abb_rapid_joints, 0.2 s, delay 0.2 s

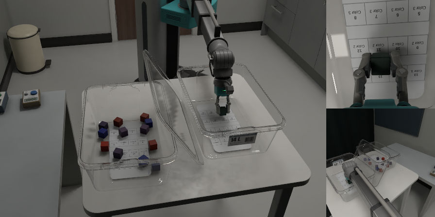R joints 52 166 218 2 -68 -6, 626 -738 780, 25 -28 -93, -72 -69 1, 25. Torso joints 461. Camera 1029 -1742 1578, -45 66 -60, 83 56 0
MoveAbsJ [52.4,165.9,217.7,1.8,-68.1,-6.4], vmax, fine, tool0;
g_MoveTo 25.0;
Set_torso [461.3];

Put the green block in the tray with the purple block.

MoveAbsJ [52.4,164.5,216.3,1.9,-67.2,-6.4], vmax, fine, tool0;
g_MoveTo 0.0;
Set_torso [508.4];
